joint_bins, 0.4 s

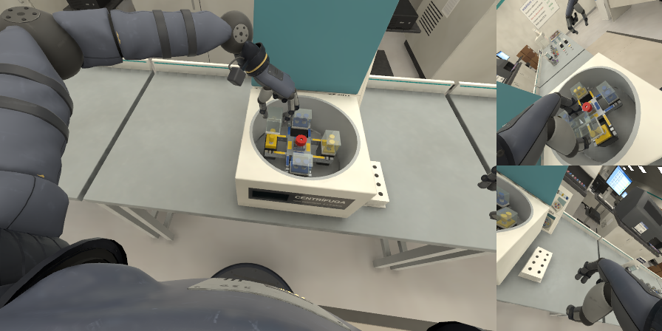R joints 123 110 -114 135 65 -73 37, 376 -423 279, 0 0 -100, 99 -15 0, 50, tips 15 14 124, 24 78 125, 6 80 125, -10 41 66, -22 39 59. L joints 95 31 -101 88 117 -51 -39, 540 28 250, 0 1 -100, -7 100 1, 35, tips 15 -21 124, 24 -71 125, 6 -71 125, -10 -42 56, -22 -42 51. Torso joints 748. Base. Camera 118 13 664, 51 11 -85, 21 -98 0

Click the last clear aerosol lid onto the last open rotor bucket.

128 128 127 127 128 129 127 133 128 128 128 128 128 128 128 128 128 128 128 128 128 128 128 123 126 127 126 125 131 127 52 128 128 128 128 128 128 128 128 128 128 128 128 128 128 128 128 128 128 128
